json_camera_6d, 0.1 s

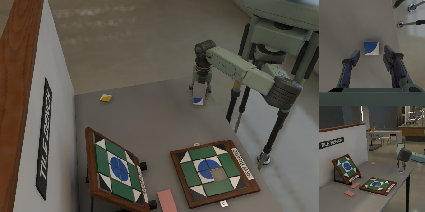R 192 -58 1269, 0 73 69, 99 9 -8, 63. Base. Camera 885, 0 -73 -69
{"arm": {"position": [0.192, -0.058, 1.269], "rotation": [0.121, -0.683, 0.720, 0.993, 0.086, -0.085], "gripper": 0.063}, "base": [0.000, 0.000, 0.000]}

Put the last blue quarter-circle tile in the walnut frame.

{"arm": {"position": [0.191, -0.055, 1.272], "rotation": [0.121, -0.677, 0.726, 0.993, 0.083, -0.087], "gripper": 0.056}, "base": [0.000, 0.000, 0.000]}
